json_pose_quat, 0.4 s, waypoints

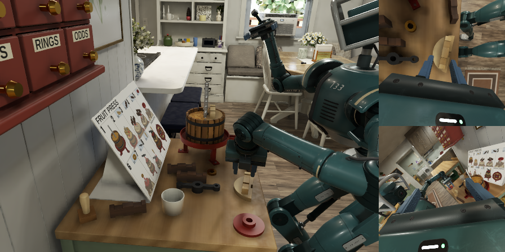R 325 -323 446, 30 95 -7, 86 -30 -41, 110. L 404 217 85, -8 -44 -89, -99 17 0, 40. Base. Camera 520 965 550, 7 -92 -40, -100 -8 2
{"right": {"position": [0.325, -0.323, 0.446], "rotation": [0.509, -0.668, -0.298, -0.454], "gripper": 0.110}, "left": {"position": [0.404, 0.217, 0.085], "rotation": [0.176, 0.628, -0.744, 0.148], "gripper": 0.040}, "base": [0.000, 0.000, 0.000]}

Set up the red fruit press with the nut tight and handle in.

{"left": {"position": [0.395, 0.234, 0.073], "rotation": [0.177, 0.627, -0.745, 0.146]}}
